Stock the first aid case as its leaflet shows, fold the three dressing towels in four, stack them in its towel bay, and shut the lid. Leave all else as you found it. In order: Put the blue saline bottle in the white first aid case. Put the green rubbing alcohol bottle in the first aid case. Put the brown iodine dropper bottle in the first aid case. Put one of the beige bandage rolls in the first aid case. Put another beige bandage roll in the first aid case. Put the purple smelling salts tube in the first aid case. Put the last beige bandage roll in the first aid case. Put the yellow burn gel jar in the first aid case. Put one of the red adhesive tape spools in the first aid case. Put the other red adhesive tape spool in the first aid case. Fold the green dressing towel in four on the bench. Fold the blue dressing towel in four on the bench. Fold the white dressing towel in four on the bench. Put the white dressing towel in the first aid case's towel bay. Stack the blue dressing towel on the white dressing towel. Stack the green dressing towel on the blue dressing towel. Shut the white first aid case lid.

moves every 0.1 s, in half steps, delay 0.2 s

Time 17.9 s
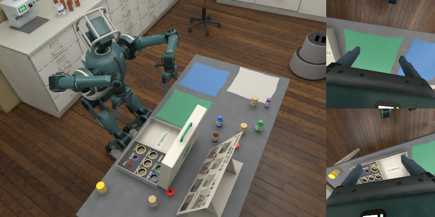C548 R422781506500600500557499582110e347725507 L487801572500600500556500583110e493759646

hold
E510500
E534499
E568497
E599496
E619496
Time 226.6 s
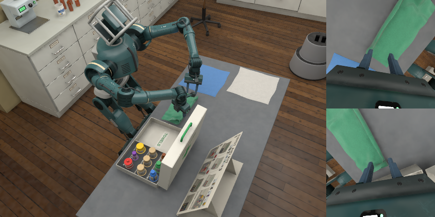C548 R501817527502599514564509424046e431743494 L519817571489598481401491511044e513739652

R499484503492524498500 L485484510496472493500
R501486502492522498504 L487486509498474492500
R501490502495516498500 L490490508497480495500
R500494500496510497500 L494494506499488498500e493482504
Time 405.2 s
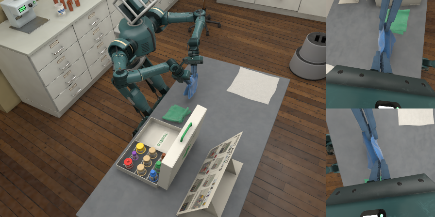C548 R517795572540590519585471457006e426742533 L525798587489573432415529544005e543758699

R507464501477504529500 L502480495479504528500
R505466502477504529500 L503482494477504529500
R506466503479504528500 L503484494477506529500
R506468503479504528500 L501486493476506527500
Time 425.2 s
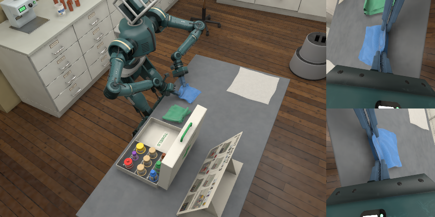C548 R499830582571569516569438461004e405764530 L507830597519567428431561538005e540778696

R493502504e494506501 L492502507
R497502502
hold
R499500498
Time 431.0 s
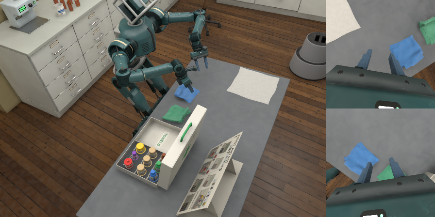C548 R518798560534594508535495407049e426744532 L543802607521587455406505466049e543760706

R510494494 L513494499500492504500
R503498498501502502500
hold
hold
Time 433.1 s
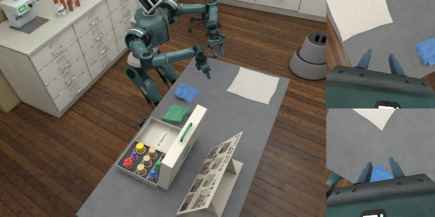C548 R548795587529595508527500404049e458743564 L572800636520588457410500457049e568759734

hold
hold
hold
hold
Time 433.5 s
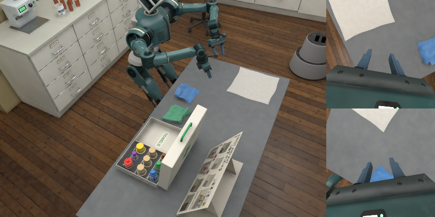C548 R548795588529595508527500404049e458743565 L573800637520588457410500457049e569759735

hold
hold
L509508492499494498500
L521518481495486496500
L530526472493478495500
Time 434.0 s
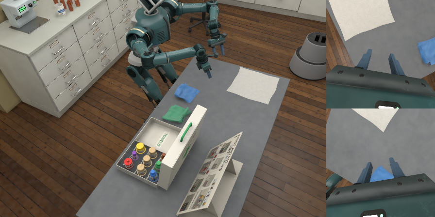C548 R548795588529595508527500404049e458743565 L573800637521588457410500456049e569759734

L539532467492472493500
L544536464491468492500
L546536463490468490500
L546538463490466490500
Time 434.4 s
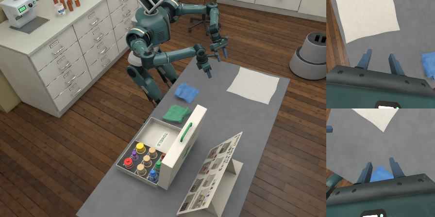C548 R548795588529595508527500404049e458743565 L580806632530585457418501443049e569762730

L546536463491466492500
L544536464491468492500
L541532468491470492500
L532526475492476493500
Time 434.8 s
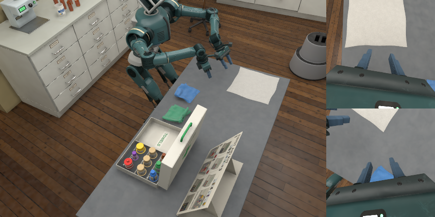C548 R548795588529595508527500404049e458743565 L591815622548579462437501422049e566769717

L521518481494484494500
L512512489498492497500
L505504497499496498500
hold
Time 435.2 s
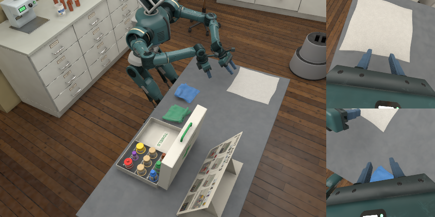C548 R548795588529595508527500404049e458743565 L597820617557575467450500414049e564771711

hold
L503506498
L508514498
L511524496
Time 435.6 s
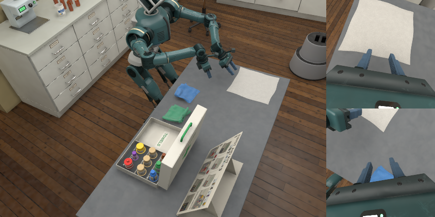C548 R548795588529595508527500404049e458743565 L598820617558574467451500413049e563772710

L516530496
L516534496
L515534494
L513526495
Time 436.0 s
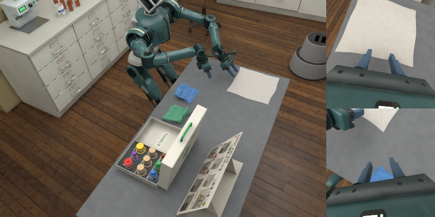C548 R548795588529595508527500404049e458743565 L600825616558574467451500413049e562774708

L508518498
L503514498
L502512499
L502512499
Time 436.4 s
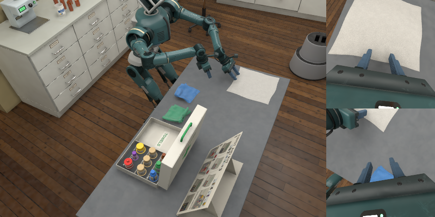C548 R548795588529595508527500404049e458743565 L603831615558574467451500413049e561777707

L500510500
L500508500
L500506500
L500504500
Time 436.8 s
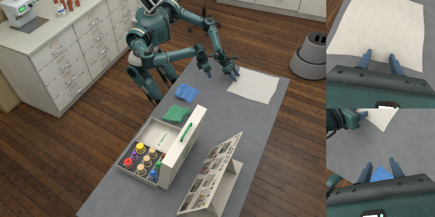C548 R548795588529595508527500404049e458743565 L603833615558574467451500413049e560778706

hold
hold
L497504502
L493504504
L484504509501500502500
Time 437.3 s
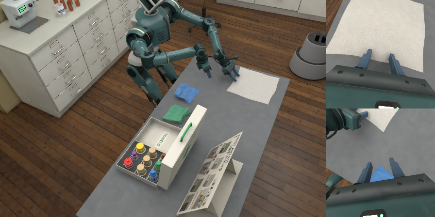C548 R548795588529595508527500404049e458743565 L603834615559574467451500413049e560779706

L476506514502500503500
L467506519503500505500
L462506522503500505500e509494520
L458506524504500507500
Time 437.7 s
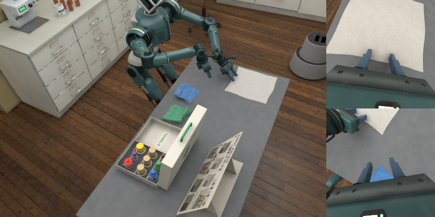C548 R548795588529595508527500404049e458743565 L598834618557575467451500413049e561779709

L456506525504500507500
L457506522504500507500
L457506522504500507500
L457506522504500507500
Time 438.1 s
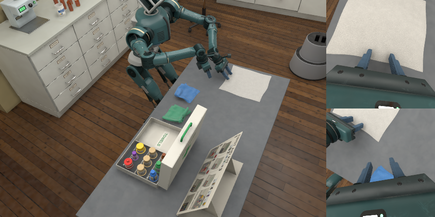C548 R548795588529595508527500404049e458742565 L589834622554578469451500413049e563778713

L458506524504500507500
L460506523504500507500
L462506522504500507500
L469506518504498507500
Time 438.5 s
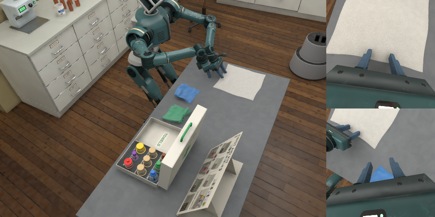C548 R548795588529595508527500404049e458742565 L580834627551581470450500413049e564779717

L476506514
hold
hold
hold
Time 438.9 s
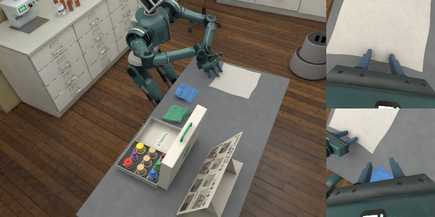C548 R548795588529595508527500404049e458742565 L575834630549582472451500413049e564779718

R505504502500504500500 L490506506502500503500
R514506504501510502500 L479506512504500507500
R520510507499516503500 L469506518505500509500
R525514507499520503500 L462506522505500509500
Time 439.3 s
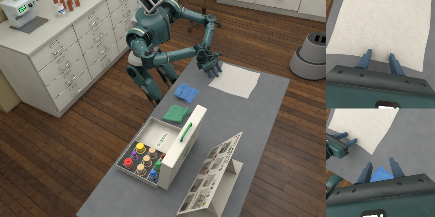C548 R549796588529595508524500403049e460742565 L573834631548584473451500413049e564779718

R527514508499522503500 L456506525506500510500
R527514508499524503500 L456508525507500512500e502498503
R526516510499524503500 L455508525507500512500
R526516510502522503500 L455508525508500509500
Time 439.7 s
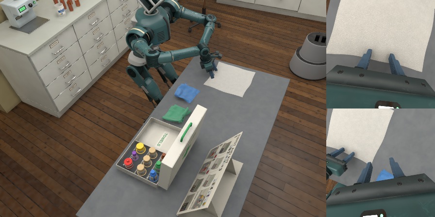C548 R554798590528596503510500400049e465742567 L565834635543587475451500413049e564779719

R526514513502522503500 L455508525506500510500
R525518516499522503500 L455508525507500512500
R534524527499524503500 L455508525507500512500
R541530541500524504500 L455508525507500512500
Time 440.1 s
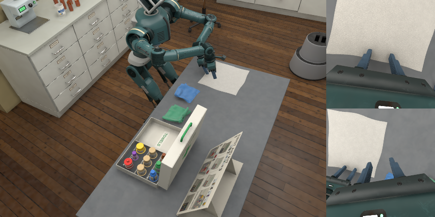C548 R561802593526597498490500401049e474742572 L554835640536591479451500413049e565780720

R544536553502524503500 L453508526507500512500
R541538557501522502500 L453508526507500512500
R541536557501522502500 L453508526507500512500
R541536557502522503500 L455508525507500512500
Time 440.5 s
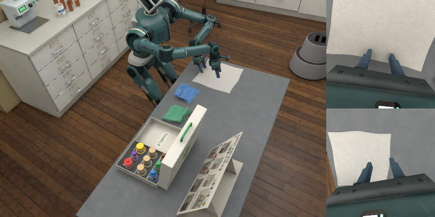C548 R570810604523597494472500404049e487745581 L544835646529594484451500413049e564781721

R541536557500522504500 L455510525507500512500
R537536553499522503500 L458510524507500512500
R529528543501518502500 L463508521506500510500
R521520529501512502500 L474508515504500507500
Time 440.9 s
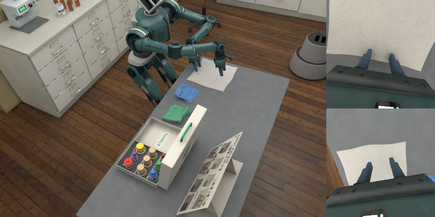C548 R579817616519598490456500410049e499750594 L535835651521597488451500413049e564783721

R511510515 L486508508
L493508504
hold
hold
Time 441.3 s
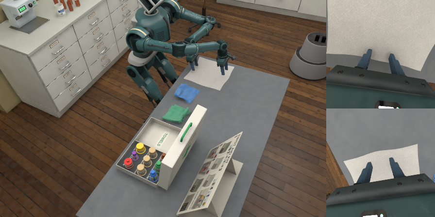C548 R581820620517598490451500413049e503752599 L532835653519598489451500413049e563784721

L498508501501500502500
hold
R503504501
R505512502
R505522502
R508532502
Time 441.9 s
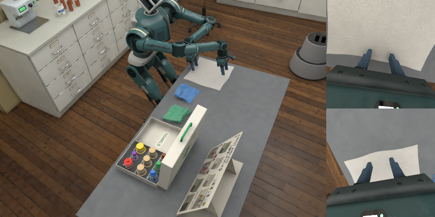C548 R582820620518598490451500413049e503752599 L532835653519598489451500413049e563784721

R510538501
R508538502
R506532503
R504522500
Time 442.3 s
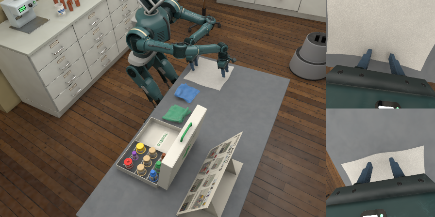C548 R584828621518598490451500413049e505758602 L532835653519598489451500413049e563784721

R502514499
R500512500
R500512500
R500512500
